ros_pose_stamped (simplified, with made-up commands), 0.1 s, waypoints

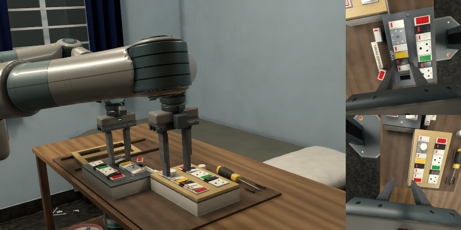R 498 -334 146, 0 0 -100, 100 -5 0, 55. L 510 47 68, 0 0 -100, -100 2 0, 50. Base. Camera -80 -1215 544, 53 82 -23, 83 -56 -6
right_pose: {position: {x: 0.4983, y: -0.3336, z: 0.1457}, orientation: {x: -0.725, y: -0.689, z: -0.002, w: 0.001}}
right_gripper: {position: 0.0548}
left_pose: {position: {x: 0.5101, y: 0.0470, z: 0.0676}, orientation: {x: 0.700, y: -0.714, z: -0.001, w: 0.000}}
left_gripper: {position: 0.0498}
base: {forward: 0.0000, left: 0.0000, turn_left: 0.000}

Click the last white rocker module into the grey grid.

right_pose: {position: {x: 0.5294, y: -0.2375, z: 0.1427}, orientation: {x: -0.891, y: -0.454, z: -0.002, w: 0.001}}
left_pose: {position: {x: 0.5100, y: 0.0516, z: 0.0891}, orientation: {x: 0.699, y: -0.715, z: 0.002, w: 0.001}}
base: {forward: -0.0001, left: -0.0002, turn_left: 0.000}
